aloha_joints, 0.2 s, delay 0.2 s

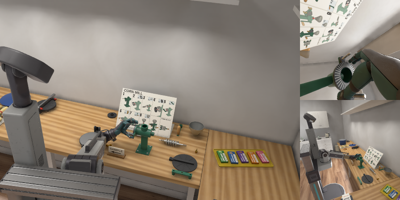R joints -6 64 112 -120 -93 65, 628 -155 159, -20 -98 5, 70 -11 71, 90, tips 12 -13 120, 22 88 122, 5 95 123, -8 29 64, -17 31 56. Torso joints 697. Base. Camera -878 -368 1285, 86 7 -51, 11 -99 5
[-0.104, 1.123, 0.112, -2.086, -1.617, 1.134, 0.96, 0.012, -0.013, 0.120, 0.022, 0.088, 0.122, 0.005, 0.095, 0.123, -0.008, 0.029, 0.064, -0.017, 0.031, 0.056, 0.697, 0.000, 0.000, 0.000]

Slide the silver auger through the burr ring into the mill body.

[-0.106, 1.122, 0.112, -2.086, -1.619, 1.134, 0.92, 0.015, -0.007, 0.122, 0.024, 0.089, 0.122, 0.007, 0.093, 0.123, -0.009, 0.031, 0.078, -0.018, 0.032, 0.071, 0.697, 0.000, 0.000, 0.000]
